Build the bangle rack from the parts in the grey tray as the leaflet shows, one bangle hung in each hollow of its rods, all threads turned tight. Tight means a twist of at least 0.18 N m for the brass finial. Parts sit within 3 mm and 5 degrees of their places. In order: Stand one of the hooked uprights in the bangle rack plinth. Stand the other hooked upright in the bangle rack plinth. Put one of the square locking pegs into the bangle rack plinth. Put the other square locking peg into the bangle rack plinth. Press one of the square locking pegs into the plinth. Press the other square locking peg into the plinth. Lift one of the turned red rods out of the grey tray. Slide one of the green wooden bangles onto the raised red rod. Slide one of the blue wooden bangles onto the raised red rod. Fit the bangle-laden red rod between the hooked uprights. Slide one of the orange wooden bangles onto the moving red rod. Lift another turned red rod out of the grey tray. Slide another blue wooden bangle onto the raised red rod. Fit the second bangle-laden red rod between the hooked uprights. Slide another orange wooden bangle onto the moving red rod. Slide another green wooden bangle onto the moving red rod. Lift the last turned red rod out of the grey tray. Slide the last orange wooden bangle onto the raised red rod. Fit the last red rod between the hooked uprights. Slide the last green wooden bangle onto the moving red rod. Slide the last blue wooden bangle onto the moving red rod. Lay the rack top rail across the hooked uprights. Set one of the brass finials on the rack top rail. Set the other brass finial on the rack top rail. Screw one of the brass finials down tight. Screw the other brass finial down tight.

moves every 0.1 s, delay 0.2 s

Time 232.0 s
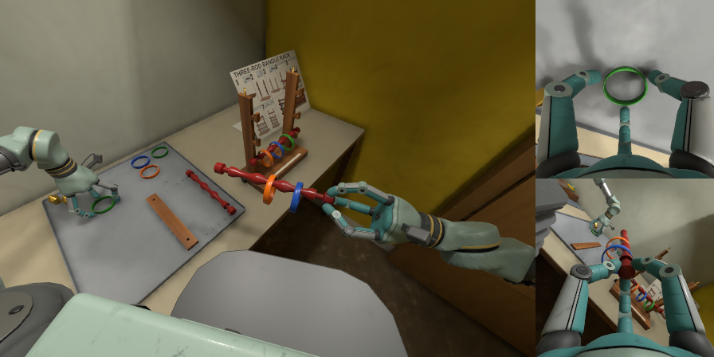C549 R532578305406496535535474590019t500485646i516510646m484510645e642568243 L361632342500600500594500534074t500545647i539477647m461478646e361555274 E512548

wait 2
Lt500496500i496502500m503502500
Lt500495500i496503500m504502500
Lt500495500i496503500m504502500
Lt500495500i496503500m504502500
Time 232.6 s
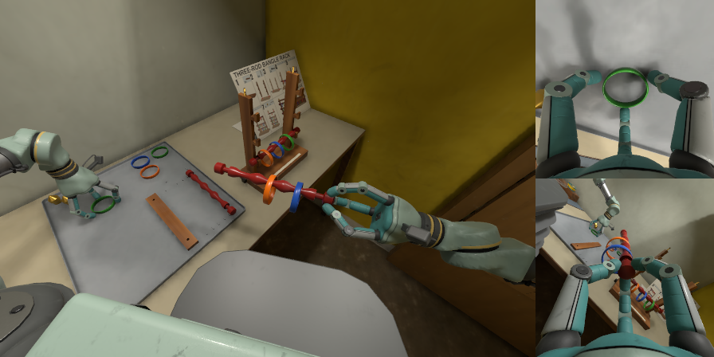C549 R532578305406496535535474590019t500485646i516510646m484510645e642568243 L361633342500600500594500534071t500543647i538478647m462478646e361555274 E512548

Lt500495500i495502500m504502500
L501499499t500499500i498501500m501501500
Lt500496499i493504499m506504499
Lt500492498i489506497m510506497
L501498499t500491498i488507497m512507497
L501493499
L501485499
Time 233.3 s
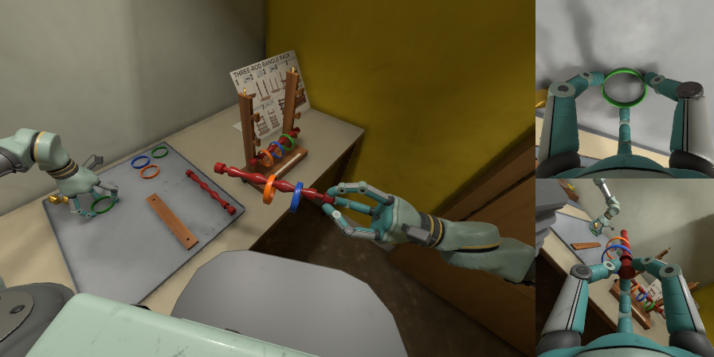C549 R532578305406496535535474590019t500485646i516510646m484510645e642568243 L361633342500600500594500534064t500539647i535480647m465480646e361555274 E512548

L505473499499499498500
L512464499496498495500
L526460498492495488500
L540461498487492482500
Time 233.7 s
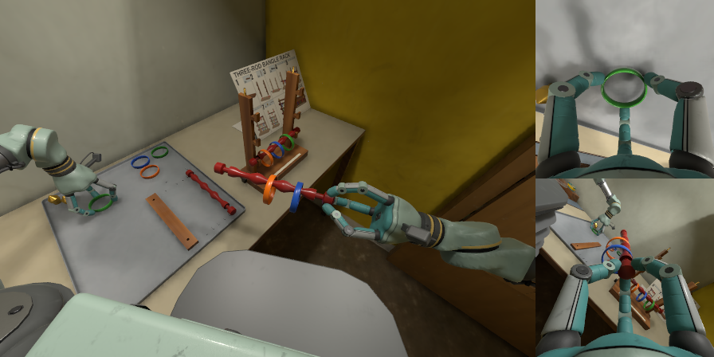C549 R532578305406496535535474590019t500485646i516510646m484510645e642568242 L362629342500600500594500534063t500539647i535480646m466480646e361554273 E512548

L552464497483489477500
L560467497481487473500e511504528
L564468496480486471500e510503525
L565469495479487471500
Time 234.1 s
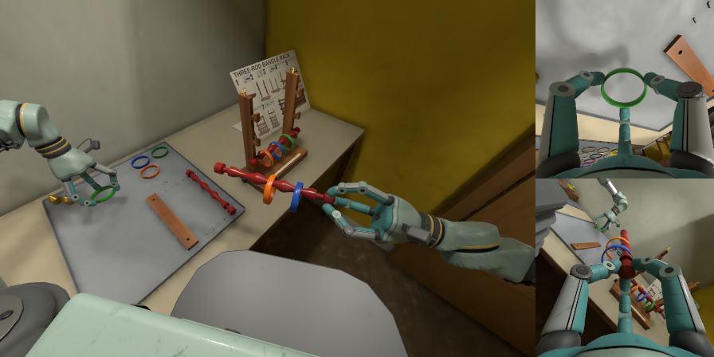C549 R532578305406496535535474590019t500485646i516510646m484510645e642568243 L374616341520597487589488543063t500539647i535480646m466480646e363555278 E512548

L565469494479487471500
L565469494479487471500
L565469494480486471500
L565470494480486471500
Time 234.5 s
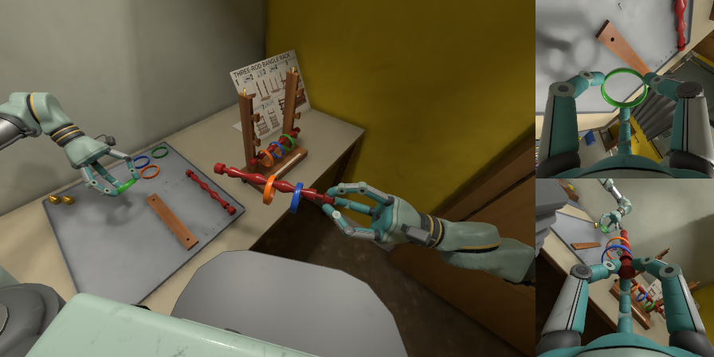C549 R532579305406496535535474590019t500485646i516510646m484510645e642568242 L398604339555578471573472562063t500539647i535480646m466480646e366556286 E512548

L565470494480486471500
L565470494479487471500
L566471493479487471500
L565472493480487472500
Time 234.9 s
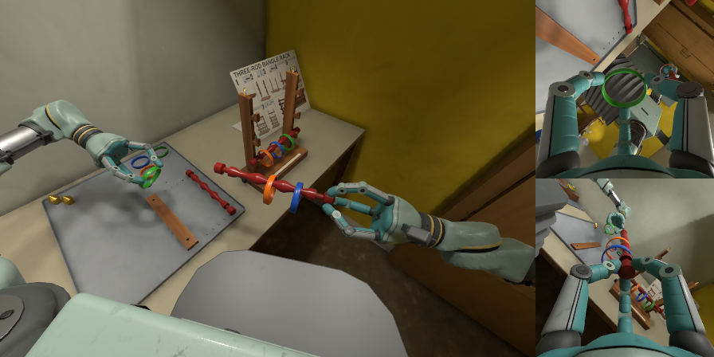C549 R532578305406496535535474590019t500485646i516510646m484510645e642568242 L422593337583546467550468580063t500539647i535480646m466480646e367560287 E512548

L561476491483488476500
L555481491487490481500
L542488491492493488500
L529493492496496494500
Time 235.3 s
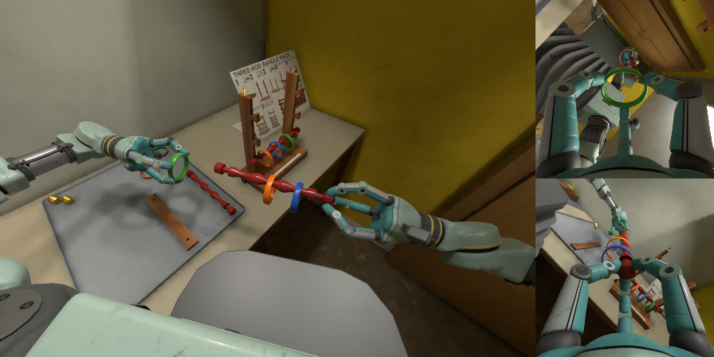C549 R532578305406496535535474590019t500485646i516510646m484510645e642568242 L446582336596508473528477593063t500539647i535480646m466480646e367564285 E512548

L515497495
hold
L501500498500499500500
hold
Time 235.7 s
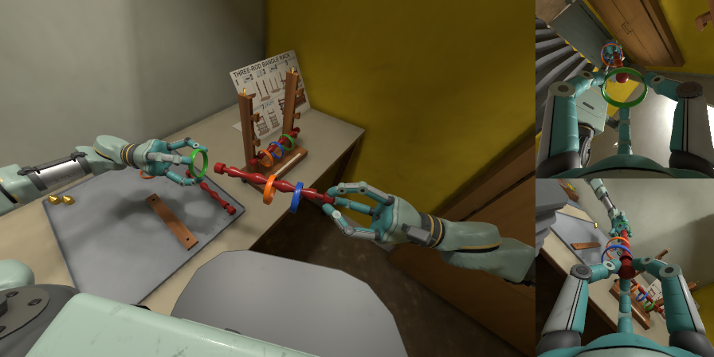C549 R532578305406496535535474590019t500485646i516510646m484510645e642568242 L458579333598495479520481596063t500539647i535480646m466480646e367566285 E512548

hold
L507499496
L515499494
L527499489
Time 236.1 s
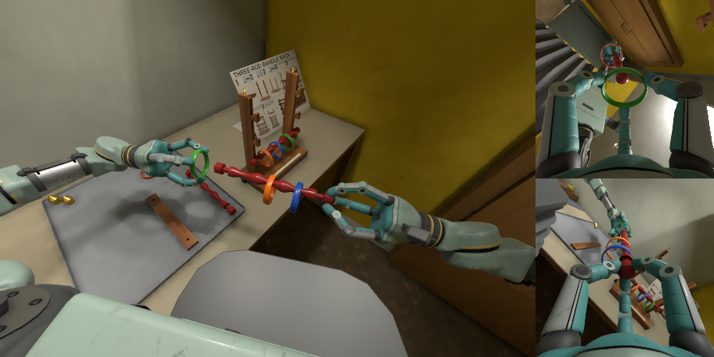C549 R532578305406496535535474590019t500485646i516510646m484510645e642568242 L458579333598495480519481596063t500539647i535480646m466480646e367566285 E512548

L536500486e506505510
L543501484
L544501484500501500500
L540503485500503501500
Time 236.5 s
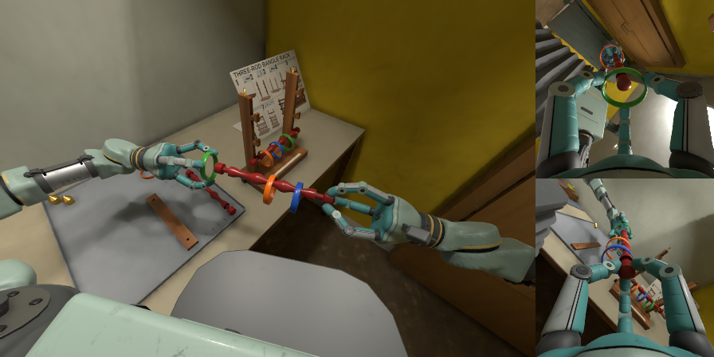C549 R532578305406496535535474590019t500485646i516510646m484510645e642568242 L466579330598495480519482596063t500539647i535480646m466480646e368567286 E512548

L534506487501505502500
L526507490501506503500
L519507493501507503500
L511506496501505503500
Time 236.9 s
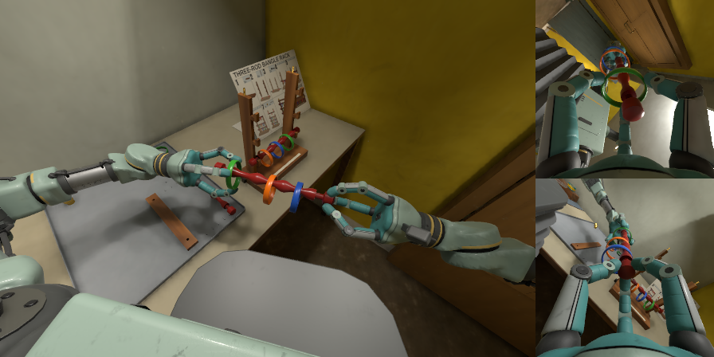C549 R532578305406496535535474590019t500485646i516510646m484510645e642568242 L480581325597496477522482596063t500539647i535480646m466480646e371571292 E512548

L506506498501503502500
L502504498
L500502498
hold
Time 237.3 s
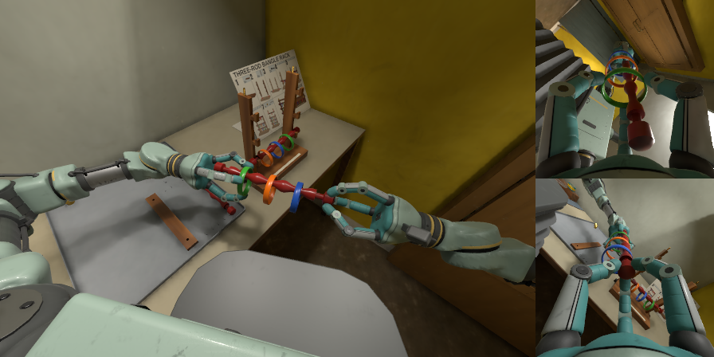C549 R532578305406496535535474590019t500485646i516510646m484510645e642568242 L485584324596499470529481594063t500539647i535480646m466480646e375573297 E512548

hold
L500499499
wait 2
L500499499
hold
L499500499
Lt500491498i488505498
hold
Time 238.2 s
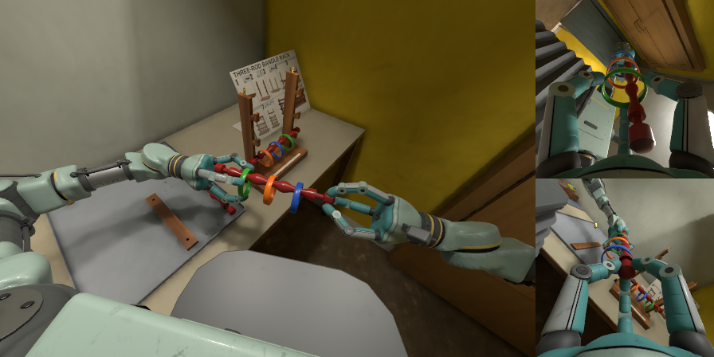C549 R532578305406496535535474590019t500485646i516510646m484510645e642568242 L485585323595500470529481594063t500539647i535480646m466480646e375574297 E512548

hold
Lt500493498i492504498m508505498
Lt500498500i497502500m503502500
Lt500501500i501500500m499500500
Lt500502500i502499500m498499500
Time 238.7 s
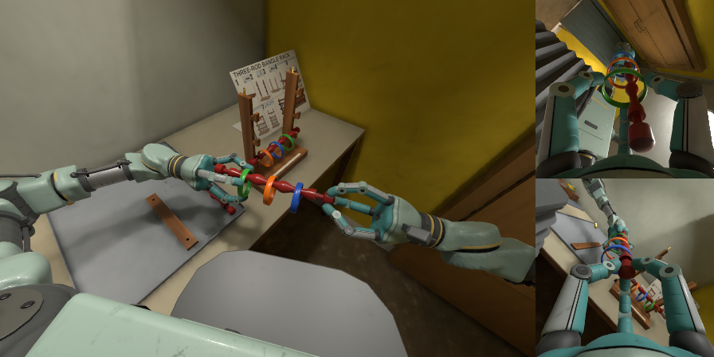C549 R532578305406496535535474590019t500485646i516510646m484510645e642568242 L485585323595500470529481594064t500539647i535480647m465480646e375574297 E512548

Lt500503500i503498500m498498500
Lt500504500i504498500m497498500
Lt500510500i508496500m492495500
Lm494496500
L496499500
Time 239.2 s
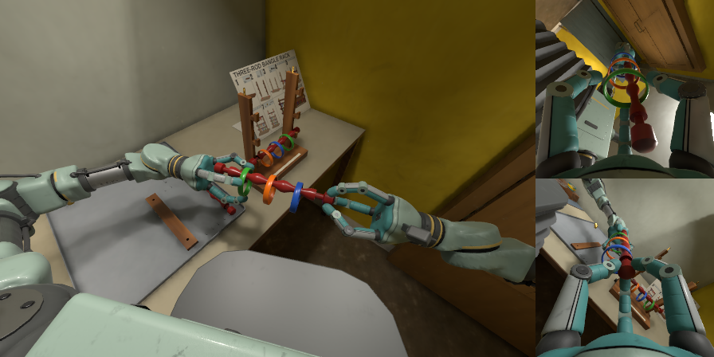C549 R532578305406496535535474590019t500485646i516510646m484510645e642568242 L485585323595500470529481594072t500543647i539478647m462478647e375574297 E512548

L490499502m498499500
L476499507
L463499512
L451499516
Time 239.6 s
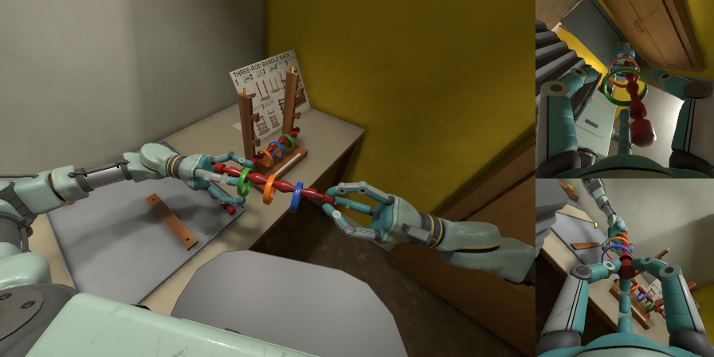C549 R532578305406496535535474590019t500485646i516510646m484510645e642568242 L483585324595500470529481594086t500551647i544475647m456475647e375574296 E512548

L446499517
L452498514
L465498510
L481498505
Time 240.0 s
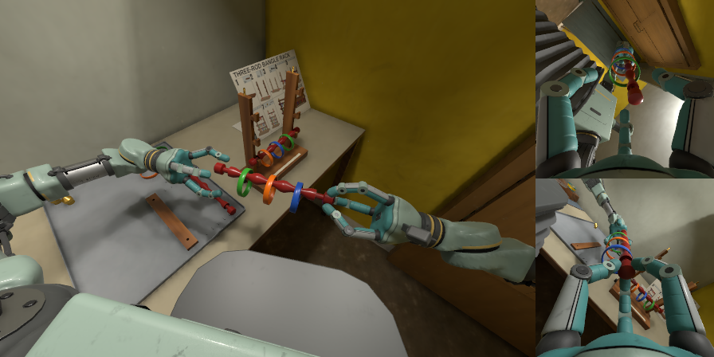C549 R532578305406496535535474590019t500485646i516510646m484510645e642568242 L466585330595500470529481594086t500551647i544475647m456474647e371570291 E512548

hold
hold
hold
hold
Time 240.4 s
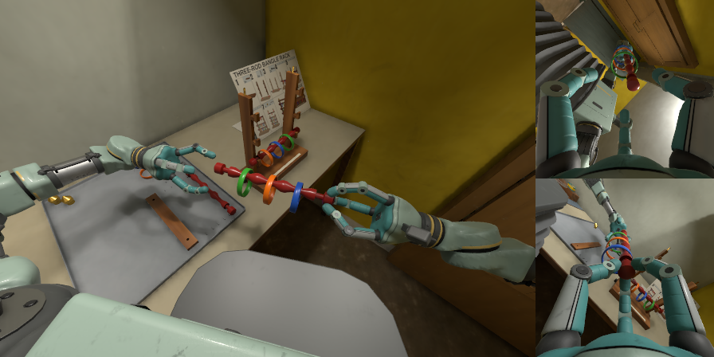C549 R532578305406496535535474590019t500485646i516510646m484510645e642568242 L459585332595500470529481594086t500551647i544475647m456474647e369569290 E512548

L500499499
B502497505
B507489519
B514478537
B519471548
B519472547
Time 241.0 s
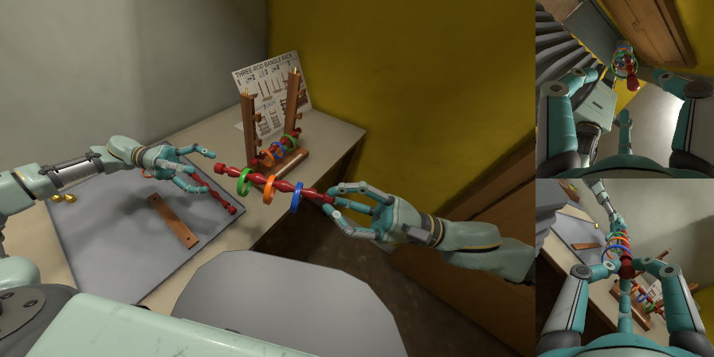C548 R532578305406496535535474590019t500485646i516510646m484510645e643568243 L460585332595499470529481594086t500551647i544475647m456474647e371569290 E512548

B514479535
B507489518
B506493515
B512489527
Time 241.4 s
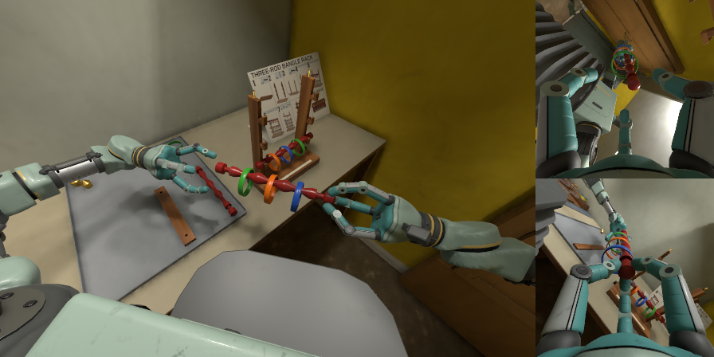C549 R531579305406496535535474590019t500485646i516510646m484510645e640568242 L459585332595500470529482594086t500551647i544475647m456474647e367569289 E512548

B519482544
B522478550
B520480544
B514487527
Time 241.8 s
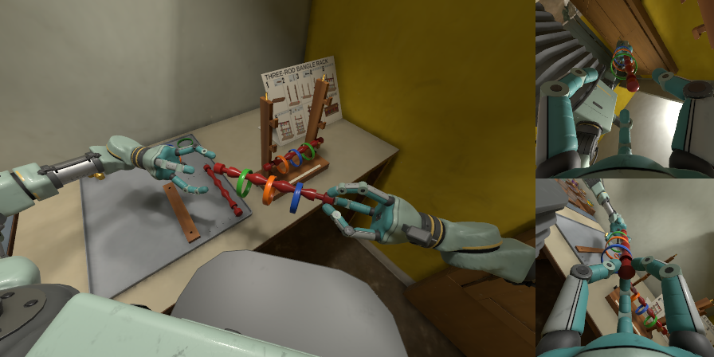C548 R532578306406497535535473590019t500485646i516510646m484510645e644568244 L460585333595499470529481594086t500551647i544475647m456474647e372569291 E512548

B507493514
B507491518
B512484535
B518478548
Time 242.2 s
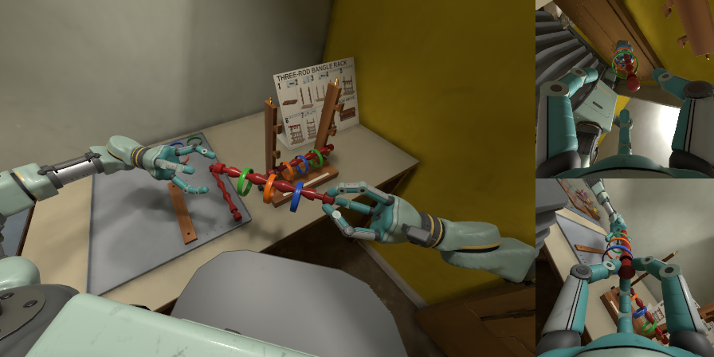C549 R531579304406496535535474590019t500485646i516510646m484510645e640568241 L459585331595500470529482594086t500551647i544475647m456474647e368568288 E512548

Rt499519489i467485474m530487480 B520477548
B516481537
B509489519
B505492514
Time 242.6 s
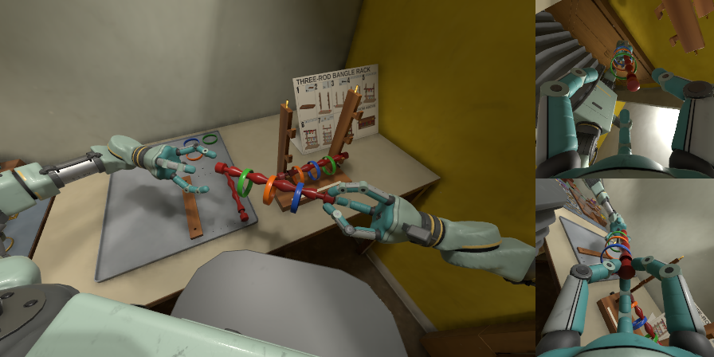C549 R532579306406496535535474590019t500485646i516510646m484510645e642568243 L460585333595500470529481594086t500551647i544475647m456474647e370569291 E512548

B508487526
B514478543
B518473548
B516475542
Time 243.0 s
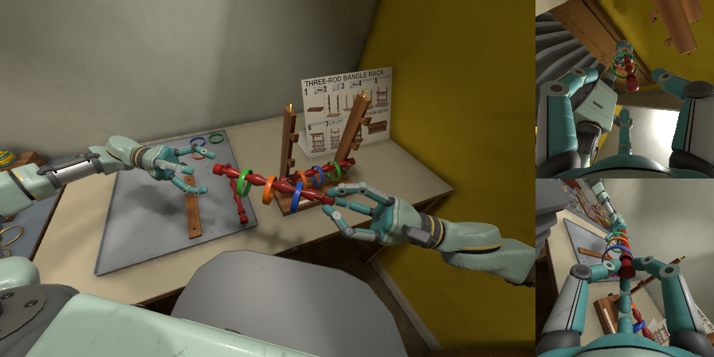C548 R532578305406496535534473590019t500486646i516510646m484510645e643568243 L459585332595499470529481594086t500551647i544475647m456474647e371569290 E512548

B510484526
B506492514
B509491519
B516483535
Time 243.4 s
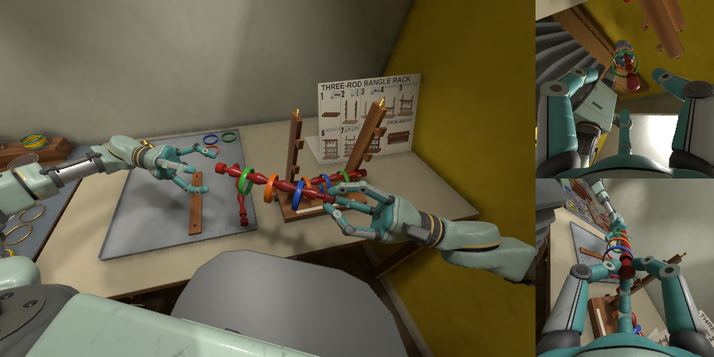C549 R531579305406495535535474590019t500486646i516510646m484510645e639568242 L458585332595500470529482594086t500551647i544475647m456474647e367569289 E512548

B522477547
B523476546
B517481535
B508490517
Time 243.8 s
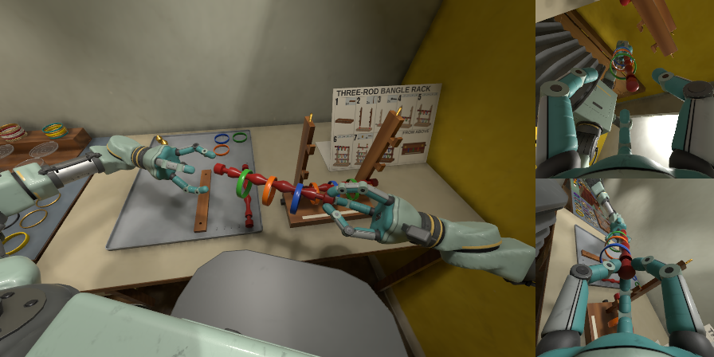C548 R532578306406496535535473590019t500486646i516510646m484510645e644568244 L460585333595499470529481594086t500551647i544475647m456474647e372569291 E512548

hold
hold
hold
hold
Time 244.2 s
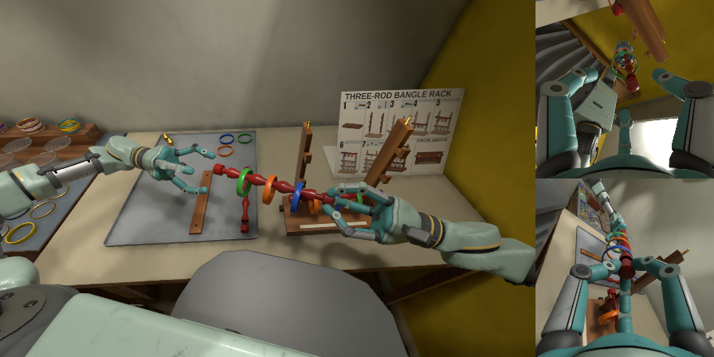C549 R531578304406496535535474590019t500486646i516510646m484510645e640568241 L458585331595500470529481594086t500551647i544475647m456474647e368568288 E512548

hold
hold
hold
hold
